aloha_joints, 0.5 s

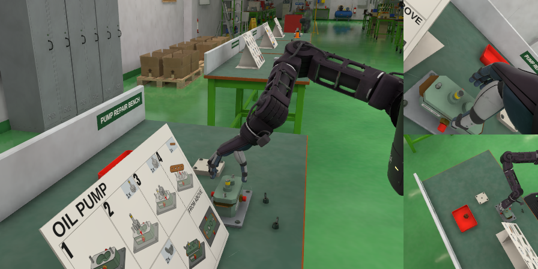R joints 109 25 -115 115 59 -69 101, 500 -16 944, 0 2 -100, 100 -2 0, 69, tips 13 -1 105, 18 80 105, 3 80 105, -11 80 102, -23 79 90. Torso joints 625. Base. Camera 353 841 1375, 23 -91 -34, -97 -25 1
[1.894, 0.435, -2.014, 2.005, 1.025, -1.202, 1.763, 0.85, 0.013, -0.001, 0.105, 0.018, 0.080, 0.105, 0.003, 0.080, 0.105, -0.011, 0.080, 0.102, -0.023, 0.079, 0.090, 0.625, 0.000, 0.000, 0.000]

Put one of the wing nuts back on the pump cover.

[1.922, 0.433, -1.996, 2.001, 1.070, -1.224, 1.741, 0.86, 0.013, -0.002, 0.105, 0.018, 0.081, 0.105, 0.003, 0.081, 0.106, -0.011, 0.079, 0.102, -0.023, 0.079, 0.090, 0.625, 0.000, 0.000, 0.000]
